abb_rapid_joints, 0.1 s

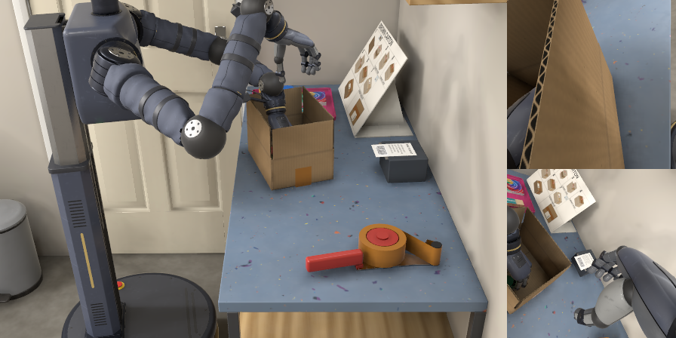R joints 66 55 -28 115 79 -94 17, 501 -249 362, 8 4 -100, 87 49 9, 60, tips 15 9 125, 21 84 125, 4 84 125, -12 85 121, -27 87 109. L joints 66 13 -84 85 74 -57 10, 468 -99 42, -25 3 -97, -43 89 14, 38, tips 15 -20 124, 22 -73 125, 3 -73 125, -13 -66 121, -28 -69 109. Torso joints 734. Base. Camera 209 -1649 889, 11 87 -49, 99 -15 -4
T_ROB_R: MoveAbsJ [66.1,55.2,-27.7,114.7,79.1,-94.2,17.3], vmax, fine, tool0;
T_ROB_R: g_MoveTo 59.9;
T_ROB_R: Set_thumb [14.8,9.2,124.5];
T_ROB_R: Set_index [20.6,84.0,125.1];
T_ROB_R: Set_middle [4.0,84.3,125.0];
T_ROB_R: Set_ring [-12.2,84.6,121.4];
T_ROB_R: Set_little [-27.0,87.3,109.2];
T_ROB_L: MoveAbsJ [65.8,13.4,-84.5,85.4,73.6,-57.5,9.7], vmax, fine, tool0;
T_ROB_L: g_MoveTo 38.3;
T_ROB_L: Set_thumb [15.0,-19.9,124.2];
T_ROB_L: Set_index [21.5,-73.3,125.4];
T_ROB_L: Set_middle [3.5,-73.2,125.2];
T_ROB_L: Set_ring [-12.5,-66.3,121.3];
T_ROB_L: Set_little [-27.5,-68.7,109.4];
Set_torso [734.0];
Set_base [0.0,0.0,0.0];

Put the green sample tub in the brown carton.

T_ROB_R: g_MoveTo 60.0;
T_ROB_R: Set_thumb [14.9,9.4,124.6];
T_ROB_R: Set_index [20.6,83.9,125.1];
T_ROB_R: Set_middle [3.8,84.4,125.8];
T_ROB_R: Set_ring [-12.1,83.9,121.1];
T_ROB_L: MoveAbsJ [65.7,13.4,-84.5,85.4,73.6,-57.4,9.7], vmax, fine, tool0;
T_ROB_L: g_MoveTo 23.7;
T_ROB_L: Set_thumb [15.0,-30.4,122.2];
T_ROB_L: Set_index [21.0,-66.3,123.9];
T_ROB_L: Set_middle [4.0,-69.2,123.7];
T_ROB_L: Set_ring [-12.5,-66.2,121.3];
T_ROB_L: Set_little [-27.4,-69.4,109.4];
